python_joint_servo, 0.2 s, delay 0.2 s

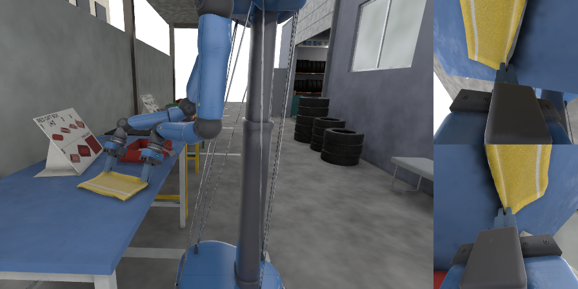R joints -11 13 68 26 -63 -149, 550 -35 830, 24 44 -86, 40 76 50, 5. L joints -48 -3 88 -28 -95 20, 354 69 830, 23 44 -87, -41 -77 -50, 5. Torso joints 790. Base. Camera 89 978 1232, -4 -97 -26, -100 3 3
right.servo_j([-0.195, 0.224, 1.191, 0.448, -1.103, -2.601])
right.gripper.move(0.005)
left.servo_j([-0.835, -0.054, 1.530, -0.491, -1.657, 0.350])
left.gripper.move(0.005)
torso.move(0.790)
base.move(0.000, 0.000, 0.000)

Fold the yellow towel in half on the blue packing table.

right.servo_j([-0.195, 0.225, 1.187, 0.448, -1.101, -2.602])
right.gripper.move(0.022)
left.servo_j([-0.834, -0.053, 1.528, -0.490, -1.656, 0.350])
left.gripper.move(0.022)
